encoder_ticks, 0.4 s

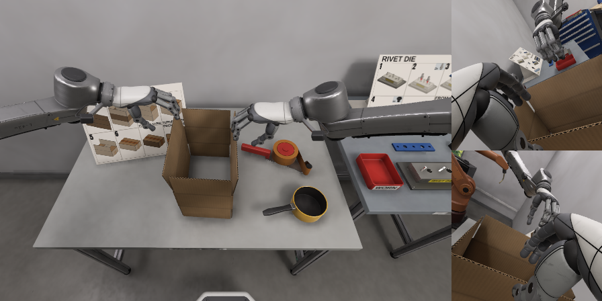R joints 69 62 -96 106 -10 19 82, 551 -59 1108, 0 42 -91, 18 89 41, 40, tips 14 23 134, 24 80 135, 6 79 135, -11 79 132. L joints 53 68 -72 90 -28 39 95, 612 186 1118, 5 -41 -91, -27 87 -41, 70, tips 12 -8 134, 25 -94 135, 6 -94 135, -12 -94 131. Torso joints 897. Base. Head 0 52. Camera 133 1 1589, 62 0 -79, 0 -100 0
2837,2755,951,3256,1932,2260,2982,40,14,23,134,24,80,135,6,79,135,-11,79,132,2651,2818,1227,3075,1730,2489,3127,70,12,-8,134,25,-94,135,6,-94,135,-12,-94,131,897,0,0,2048,2047,2636

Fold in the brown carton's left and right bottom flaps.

2571,2802,1164,3426,1904,2057,2892,28,15,29,134,24,72,135,6,72,135,-11,69,132,2531,2832,1324,3198,1751,2240,3114,76,11,-5,134,25,-98,135,6,-98,135,-12,-98,131,897,0,0,2048,2047,2636
